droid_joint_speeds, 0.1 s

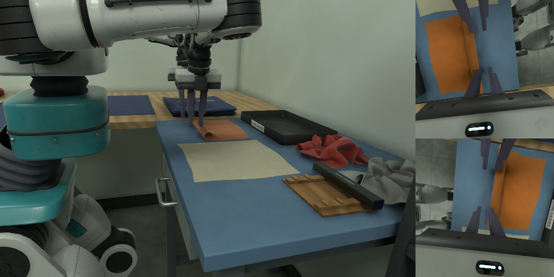R joints 98 6 -97 95 -83 71 1, 392 97 866, 2 21 -98, 100 -5 0, 22. L joints 112 61 -115 117 -75 71 -42, 399 226 864, -1 -21 -98, -100 5 0, 22. Torso joints 289. Base. Camera 163 -715 1087, 30 90 -31, 95 -31 3

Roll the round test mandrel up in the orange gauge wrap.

[-0.03, 0.00, -0.04, 0.06, -0.05, -0.04, 0.07, 0.84, -0.04, 0.04, -0.02, 0.06, -0.06, -0.04, 0.03, 0.84, 0.000, 0.000, 0.000, 0.00]
